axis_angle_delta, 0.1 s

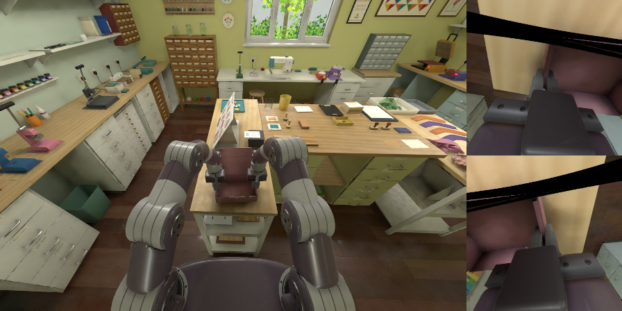R 522 -119 52, 0 0 -100, 4 -100 0, 9. L 513 90 51, -1 0 -100, 3 -100 0, 10. Base. Camera 27 0 768, 72 0 -70, 0 -100 0

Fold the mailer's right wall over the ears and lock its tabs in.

right position: -0.1 0.0 0.4; rotation: 0.92 -0.32 -0.24 0.6; gripper: 4.0
left position: -0.2 0.0 0.4; rotation: -0.10 -0.35 -0.93 0.6; gripper: 4.0
base: 0.0 0.0 0.0
